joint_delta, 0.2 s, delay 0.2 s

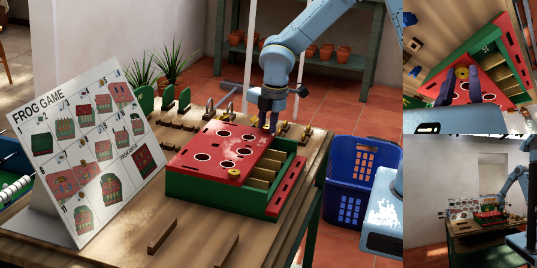R joints 0 19 11 122 -18 45 -61, 456 59 112, 0 -1 -100, -90 45 0, 25. Torso joints 532. Camera 147 1438 730, 31 -85 -42, -93 -36 5

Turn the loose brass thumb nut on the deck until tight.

R377508362485572498953475 T501
